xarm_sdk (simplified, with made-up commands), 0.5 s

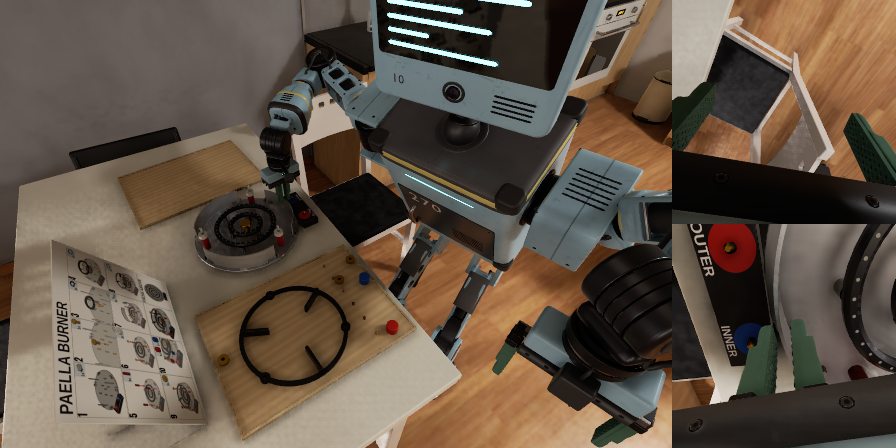R 238 -482 71, 0 -1 -100, 99 -11 0, 14. L 465 336 354, 0 0 -100, 0 100 0, 110. Base. Camera 762 269 815, -51 -50 -70, -69 72 -1
right.set_servo_cartesian([238.2, -482.2, 71.3, 180.0, 0.4, 83.5])
right.set_gripper_position(105)
left.set_servo_cartesian([465.2, 335.5, 354.0, 180.0, 0.0, -179.9])
left.set_gripper_position(850)
base.move(0.0, 0.0, 0.0)

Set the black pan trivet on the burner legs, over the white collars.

right.set_servo_cartesian([308.5, -416.1, 99.1, 179.8, 0.4, 89.5])
right.set_gripper_position(663)
left.set_servo_cartesian([465.3, 335.6, 353.9, 180.0, 0.0, -179.9])
base.move(0.0, -0.2, 0.0)
